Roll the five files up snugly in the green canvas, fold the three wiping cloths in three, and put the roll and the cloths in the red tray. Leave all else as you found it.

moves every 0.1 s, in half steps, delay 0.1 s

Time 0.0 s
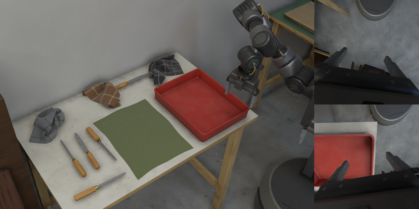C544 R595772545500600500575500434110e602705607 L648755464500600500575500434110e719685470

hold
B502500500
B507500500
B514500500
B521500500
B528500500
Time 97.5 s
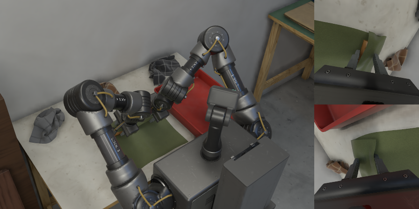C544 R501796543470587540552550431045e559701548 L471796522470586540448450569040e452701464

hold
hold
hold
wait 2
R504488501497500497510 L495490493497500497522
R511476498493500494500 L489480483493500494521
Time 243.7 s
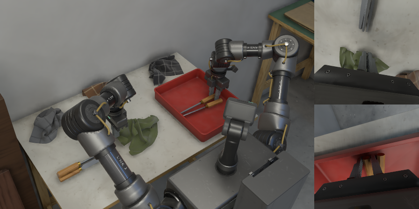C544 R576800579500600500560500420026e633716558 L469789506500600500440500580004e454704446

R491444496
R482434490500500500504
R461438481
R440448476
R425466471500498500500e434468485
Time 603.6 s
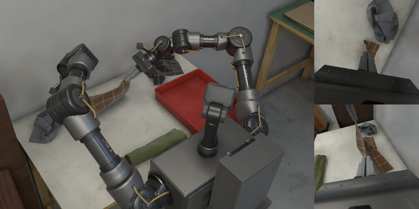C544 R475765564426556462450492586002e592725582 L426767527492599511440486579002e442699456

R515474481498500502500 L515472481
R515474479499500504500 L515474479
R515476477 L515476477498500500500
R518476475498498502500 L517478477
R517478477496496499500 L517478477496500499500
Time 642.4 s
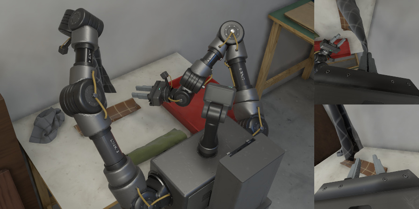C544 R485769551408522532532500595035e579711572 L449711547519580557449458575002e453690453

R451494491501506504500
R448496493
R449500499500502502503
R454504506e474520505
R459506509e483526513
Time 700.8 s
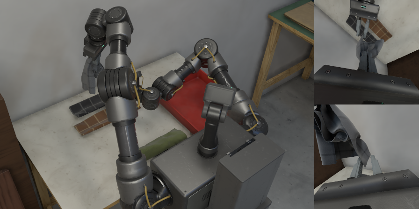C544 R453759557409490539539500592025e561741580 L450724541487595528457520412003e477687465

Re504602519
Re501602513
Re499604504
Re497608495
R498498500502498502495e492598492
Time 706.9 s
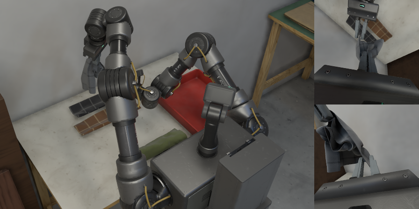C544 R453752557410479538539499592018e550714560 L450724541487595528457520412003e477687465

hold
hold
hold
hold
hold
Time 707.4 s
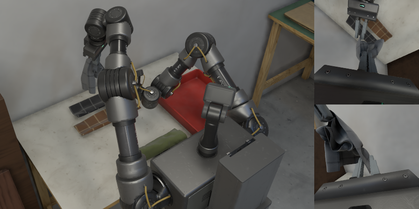C544 R453752557410479538539499592018e550714560 L450724541487595528457520412003e477687465

hold
hold
hold
hold
hold
hold
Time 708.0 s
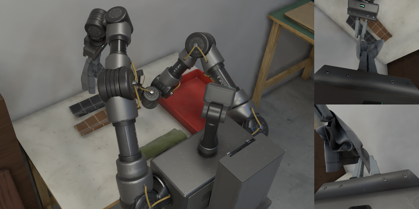C544 R453752557410479538539500592018e550714560 L450724541487595528457520412003e477687465

hold
L500496500
L500492500
L500486500
L498484498
L498482498
L498484498
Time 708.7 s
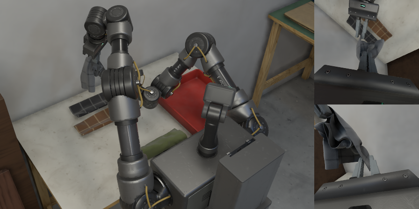C544 R453752557410479538539500592018e550714560 L450722541487595528457520412003e480687466

L500486500
L502492500
L502496498
hold
hold
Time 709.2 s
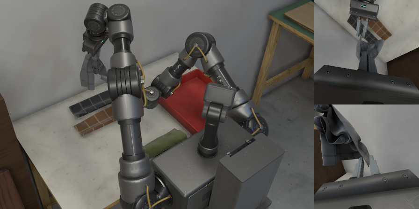C544 R453752557410479538539500592018e550714560 L450719541487595528457520412003e483687467

hold
hold
hold
L500500500
hold
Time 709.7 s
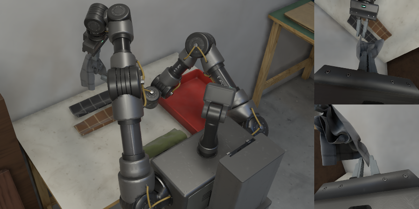C544 R453752557410479538539499592018e550714560 L450719541487595528457520412003e483687467

hold
hold
hold
hold
hold
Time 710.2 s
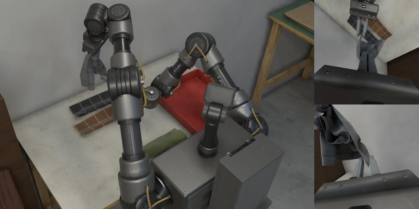C544 R453752557410479538539499592018e550714560 L450719541487595528457520412003e483687467

hold
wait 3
R500500500500500500482
hold
hold
hold
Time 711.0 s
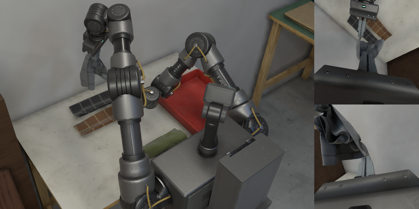C544 R453752557410479538539500592002e550714560 L450719541487595528457520412003e483687467

hold
hold
hold
hold
hold
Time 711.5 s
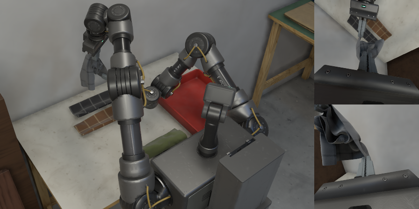C544 R453752557410479538539500592002e550714560 L450719541487595528457520412003e483687467

R503500497497498493500 L498502498500504500500
R509496498496496489500 L495504495500510500500
R514492501495496485500 L495506495500512500500
R516490504494494482500 L497508493500514500500
R519488506494496480500 L496508489500514500500
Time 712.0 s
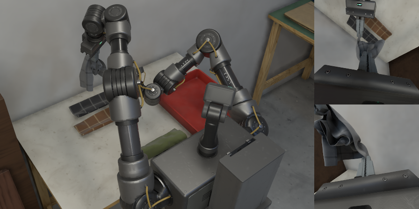C544 R454751557408487537537499593002e560719570 L449720540489595529451520415003e480686465

R523488505493496478500 L497510487500518500500
R528484504490496471500 L497512485500526500500e464490461
R534480504484498470500 L500512484502532500500
R538476502482502471500 L506508483502534500500
R540474503481508475500 L509504486504534499500
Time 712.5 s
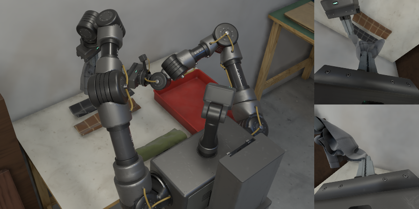C544 R460748558406508533533500594002e574714573 L449723537494595530436520426003e472684457

R540470503482510478500 L513504487509536498500
R537470498484510480500 L512506484511534498500e432506454
R536468496485510482500 L512504482513534499500e433510452
R536468494487512483500 L512502484515534497500e435514451
R538468496487512485500 L516502485517532498500
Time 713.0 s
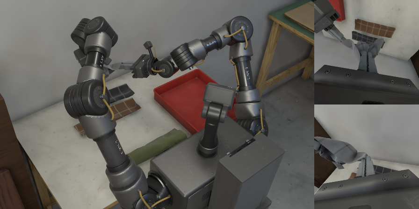C544 R471740558413531538542508591002e582699562 L452724533506592538416525453003e458684447

R536466494487512485500 L516502483517532498500
R534464493485510484500 L516502483516532500500
R533466489485510482500 L516502483516532500500
R533466489485508482500 L516502483518532500500
R532464487484506482500 L516502483518532502500
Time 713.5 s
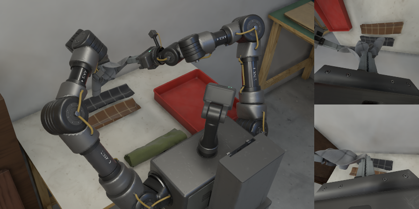C544 R480731556422548541551512585002e589691554 L456725529519586548407531482003e444689435

R530464484480504481500 L517502481518532504500
R530464484478504481500 L518502484518532504500
R530464484476504480500 L520502484518532504500
R529464482476502478500 L522504484518530504500
R529462480477502476500 L524502485518530504500e474522472
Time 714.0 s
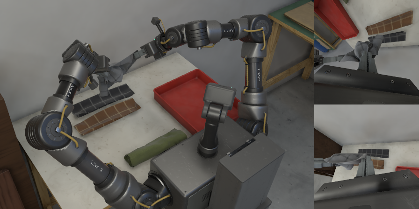C544 R488722552433567532557518580002e593686548 L460726525530578554405528514003e433696426

R531462478475502476500 L526502485520530504500e475522474
R530464476473502475500e486476454 L528502486520530504500e475524476
R528464477473502475500e479476446 L527502488521528505500
R526462477473500475500e471476438 L527502490521528505500
R524466475474500478500e465478435 L527502488520526504500
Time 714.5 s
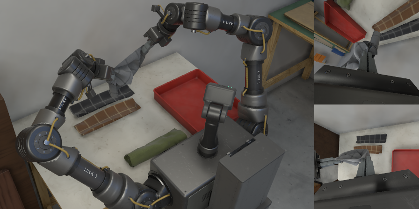C544 R496712546450585515562523575002e590681537 L467726521541570558411518541003e427701420

R522470476476500480500e462480430 L525502489518524504500
R518476482481500483500e462484432 L522500493516518504500
R513480487485500486500e465488445 L516500493512514501500
R508486490e475494464 L509500496506508499500
R503494497497500497500e489498485 L504500499502504500500
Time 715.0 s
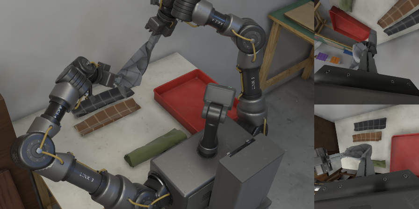C544 R500706541463593499565527571002e582676521 L473727519550563559419509558003e423706417

hold
hold
hold
hold
hold
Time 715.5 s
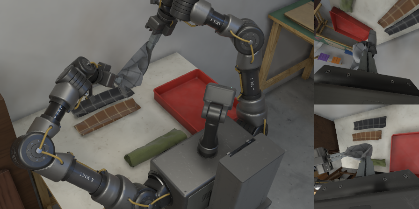C544 R501705541463593499565527571002e580676519 L473727519550564559419509559003e422706417

hold
hold
hold
hold
hold
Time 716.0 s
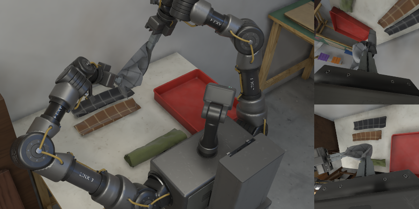C544 R500705541463593499565527571002e580676519 L473727519550564559419509559003e422706417

hold
hold
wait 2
L500500500500500500517
hold
hold
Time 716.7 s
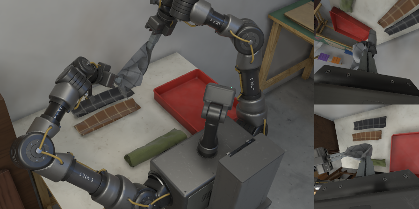C544 R500705541463593499565527571002e580676519 L473727519550564559419509559003e422706417

hold
hold
hold
L500498500500500500521
L498496498
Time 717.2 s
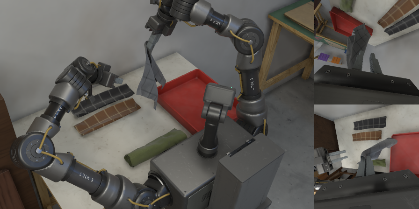C544 R500705541463593499565527571002e580676519 L473727519550564559419509559020e422707417

L495494495500500500508
L490494490
L487492485500500500503
L481492477
L477494472502502500500
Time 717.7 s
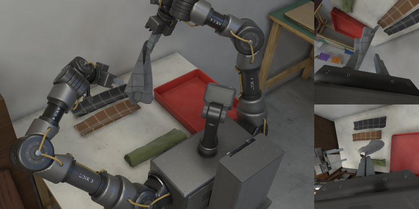C544 R500705541463593499565527571002e580676519 L471726517550563559419509558045e422707415

L485510474505506497500
L498528481510510494500
L505542489512512492500
R500500500 L506548493512514492500
L505548495512514492500
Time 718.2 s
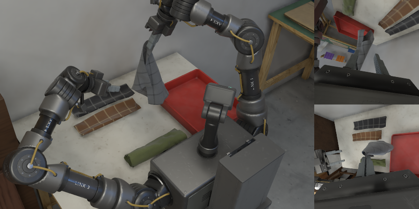C544 R500705541463593499565527571002e580676519 L469730512555558560423508564045e417715409

L505548497512514492500e476546490
L504548499512514492500e477544491
L502550498512514492500e479544495
L502550498512514492500e478546497
L502548500512514492500e481544502
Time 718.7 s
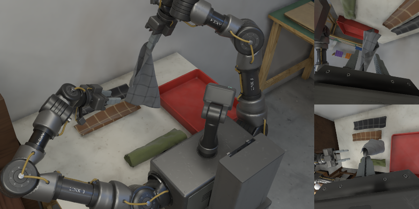C544 R501705541463593499565527571002e580676519 L470742511566548558432505573045e410727407

L504550501512514492500e483542502
L504548501512512492500
L504546501510510494500
L502540500508510494500
L502530500507508495500
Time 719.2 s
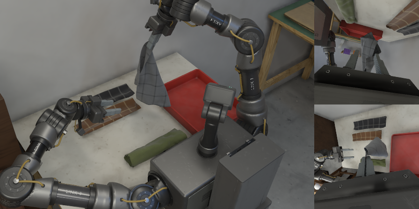C544 R500705541463593499565527571002e580676519 L470754511575538554441501581045e406737408

L502520500505506497500
L502510500
L500504500
hold
hold
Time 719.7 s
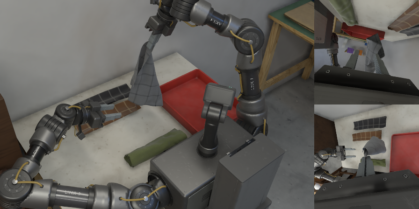C544 R501705541463593499565527571002e580676519 L471759511578534552445500583045e405741409

hold
hold
hold
hold
hold
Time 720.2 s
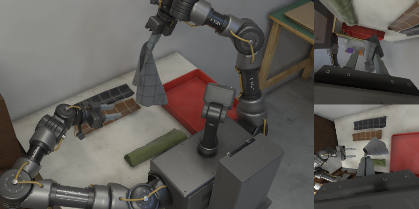C544 R501705541463593499565527571002e580676519 L471759511578535552445500583045e405741409

hold
hold
hold
hold
hold
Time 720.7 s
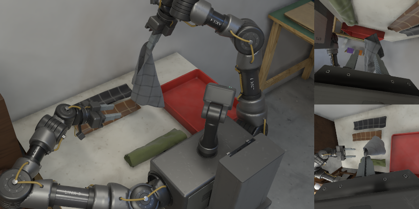C544 R501705541463593499565527571002e580676519 L471759511578535552445500583045e405741409

hold
hold
hold
hold
hold
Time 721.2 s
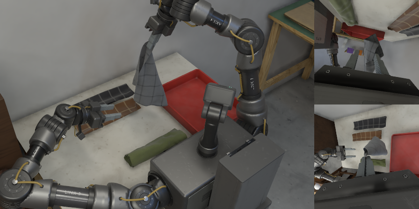C544 R501705541463593499565527571002e580676519 L471759511578535552445500583045e405741409

hold
hold
hold
hold
hold
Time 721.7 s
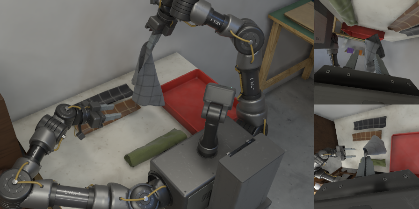C544 R501705541463593499565527571002e580676519 L471759511578535552445500583045e405741409

hold
hold
hold
hold
hold
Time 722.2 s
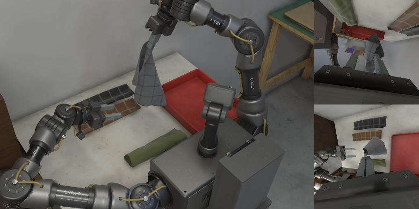C544 R501705541463593499565527571002e580676519 L471759511578535552445500583045e405741409

hold
hold
hold
hold
hold
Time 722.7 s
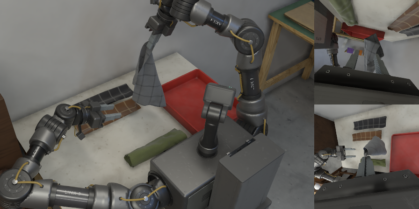C544 R501705541463593499565527571002e580676519 L471759511578535552445500583045e405741409

hold
hold
R500500500498496500500 L502500500
R500500498498490500500 L504502501502500498500
R498500498500484500500 L507504504
R498500498500482500500 L507506504
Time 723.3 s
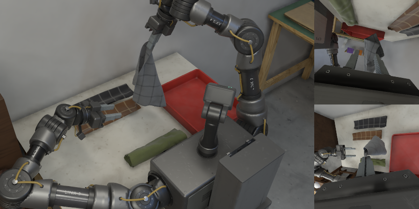C544 R500705541463593497563527573002e580676519 L471759512578534552445500583045e405741409

R497500497500478500500 L510506502500502498500
R498498498500476500500 L510506502
R497498497500476500500 L509506504502500498500
R499500496500476502500 L509506504502500498500
R499500496500476502500 L509506504501500496500
